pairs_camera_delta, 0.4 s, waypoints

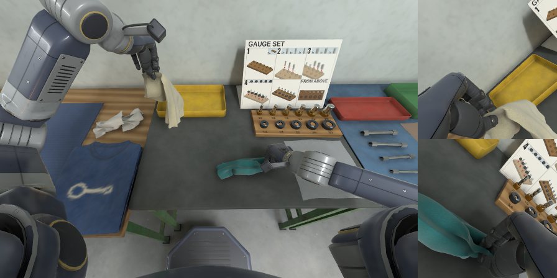R 228 96 613, -1 58 81, -7 -81 58, 1, tips 15 37 124, 22 53 126, 4 54 126, -13 54 123, -29 55 110. L -162 -196 471, 0 45 89, -14 88 -45, 0, tips 16 -36 125, 22 -50 126, 3 -51 125, -13 -47 122, -28 -49 109. Base. Head 0 54. Camera 582, 0 -58 -81

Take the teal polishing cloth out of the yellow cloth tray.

R: position x=+0 y=+0 z=+0 rotation rx=+0.0 ry=+0.1 rz=+0.0 grip=+37 thumb thumb_x=+0 thumb_y=-17 thumb_z=+0 index index_x=-1 index_y=+20 index_z=+0 middle middle_x=+0 middle_y=+19 middle_z=+0 ring ring_x=+1 ring_y=+19 ring_z=-1 little little_x=+1 little_y=+20 little_z=-1 | L: position x=+0 y=+0 z=+0 thumb thumb_x=+1 thumb_y=-20 thumb_z=-7 index index_x=-2 index_y=+12 index_z=-5 middle middle_x=+1 middle_y=+5 middle_z=-2 ring ring_x=+0 ring_y=+0 ring_z=+0 little little_x=+0 little_y=+0 little_z=+0
